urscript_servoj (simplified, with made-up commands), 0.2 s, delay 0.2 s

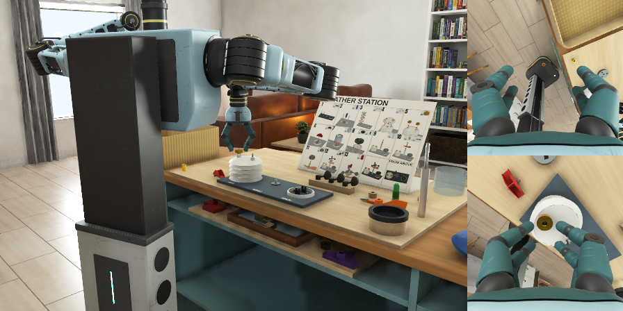R joints 75 28 -85 109 -103 92 -35, 400 -43 996, 0 0 -100, 42 -91 0, 31, tips 18 -24 131, 19 24 131, -19 24 131, -19 -24 131. L joints 98 83 -73 119 -77 111 -5, 369 356 1187, 0 0 -100, 73 -68 0, 94, tips 19 55 131, 19 -55 131, -19 -55 131, -19 55 131. Torso joints 788. Base. Camera -804 -668 1292, 86 46 -23, 47 -88 -2
right: servoj([1.3085, 0.4864, -1.4837, 1.8949, -1.8025, 1.6056, -0.6157])
right: rq_move(183)
right: set_thumb([0.018, -0.024, 0.131])
right: set_index([0.019, 0.024, 0.131])
right: set_middle([-0.019, 0.024, 0.131])
right: set_ring([-0.019, -0.024, 0.131])
left: servoj([1.7158, 1.4571, -1.2789, 2.0698, -1.3385, 1.9366, -0.0877])
left: rq_move(40)
left: set_thumb([0.019, 0.055, 0.131])
left: set_index([0.019, -0.055, 0.131])
left: set_middle([-0.019, -0.055, 0.131])
left: set_ring([-0.019, 0.055, 0.131])
set_torso([0.788])
set_base([0.000, 0.000, 0.0000])

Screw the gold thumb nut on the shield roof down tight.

right: servoj([1.3736, 0.5062, -1.5418, 1.8523, -1.7567, 1.5550, -1.7792])
left: rq_move(39)
left: set_thumb([0.019, 0.056, 0.131])
left: set_index([0.019, -0.055, 0.130])
set_base([0.000, 0.000, 0.0004])
